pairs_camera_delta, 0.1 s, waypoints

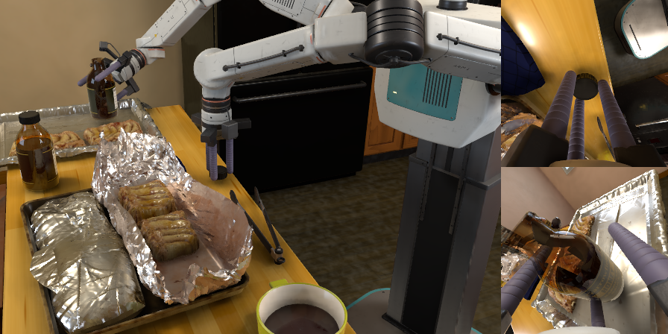R -450 -226 1584, -55 61 -57, -83 -38 41, 100. L -78 8 1297, -1 90 44, 97 -11 23, 42. Camera 614, 1 -89 -45

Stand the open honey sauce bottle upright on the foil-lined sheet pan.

R: position x=+0 y=+8 z=+5 rotation rx=-0.1 ry=-0.2 rz=-0.1 grip=-9 | L: position x=-1 y=+8 z=+4 grip=-38
